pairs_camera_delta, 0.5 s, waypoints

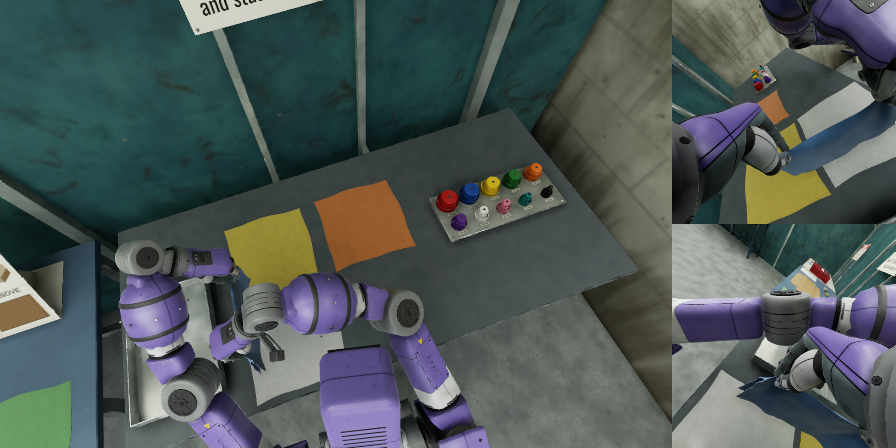R -208 281 790, 7 46 88, -95 30 -8, 0, tips 15 41 125, 23 54 125, 8 53 126, -10 43 55. L -260 136 863, 8 46 88, -95 30 -8, 0, tips 15 -43 122, 17 -57 123, 6 -45 62, -10 -44 55. Base. Camera 989, -8 -46 -88

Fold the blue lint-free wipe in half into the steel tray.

R: position x=-1 y=+0 z=+0 rotation rx=+0.1 ry=+0.6 rz=+0.6 grip=+1 thumb thumb_x=+3 thumb_y=+25 thumb_z=-11 index index_x=-2 index_y=-10 index_z=-4 middle middle_x=-2 middle_y=-13 middle_z=-7 ring ring_x=+0 ring_y=-1 ring_z=+1 | L: position x=+0 y=+0 z=+0 rotation rx=+0.1 ry=+0.3 rz=+0.4 thumb thumb_x=+3 thumb_y=-20 thumb_z=-9 index index_x=+4 index_y=+19 index_z=-9 middle middle_x=+0 middle_y=+1 middle_z=+1 ring ring_x=+0 ring_y=+0 ring_z=+0 | base forward=+9 left=+86 turn_left=+0.0
